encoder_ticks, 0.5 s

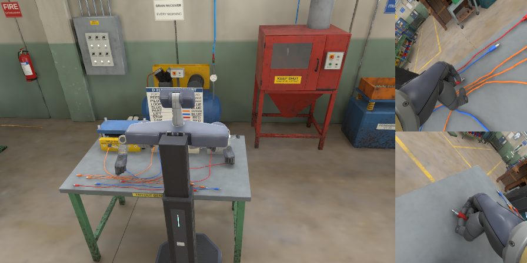R joints -34 62 93 68 -96 -97 125, 413 -299 -5, 0 -3 -100, -94 -34 1, 3, tips 17 34 106, 18 60 107, 6 43 74, -10 40 66, -22 39 59. L joints -7 66 103 101 -101 -77 88, 178 473 47, 0 3 -100, 100 -1 0, 9, tips 17 -30 106, 18 -64 108, 6 -43 74, -10 -40 66, -22 -39 60. Torso joints 639. Base. Camera -1208 -265 1232, 85 11 -51, 11 -99 -3
1667,2751,3104,2817,953,943,3466,3,17,34,106,18,60,107,6,43,74,-10,40,66,-22,39,59,1970,2804,3222,3200,896,1168,3047,9,17,-30,106,18,-64,108,6,-43,74,-10,-40,66,-22,-39,60,639,0,0,2048

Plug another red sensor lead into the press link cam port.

1669,2749,3106,2812,956,947,3467,0,19,51,96,21,42,98,6,43,68,-10,40,61,-20,39,56,1969,2805,3221,3201,895,1167,3048,9,17,-30,106,17,-64,107,6,-44,74,-10,-40,66,-21,-39,60,639,0,0,2048
